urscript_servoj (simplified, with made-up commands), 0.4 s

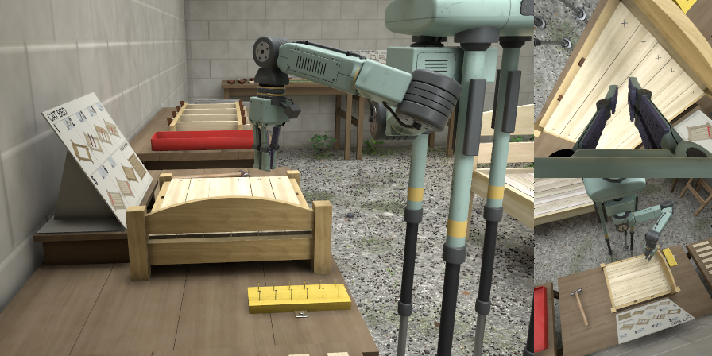R joints -86 101 66 129 -111 -99 5, 559 115 215, 6 1 -100, 78 62 6, 16. Torso joints 594. Base. Camera 645 1261 489, -7 -96 -26, -100 8 -1
servoj([-1.5063, 1.7712, 1.1502, 2.2440, -1.9394, -1.7263, 0.0879])
rq_move(220)
set_torso([0.594])
set_base([0.000, 0.000, 0.0000])

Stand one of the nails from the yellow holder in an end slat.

servoj([-1.6424, 1.8177, 1.2452, 2.0618, -1.9072, -1.7042, 0.1294])
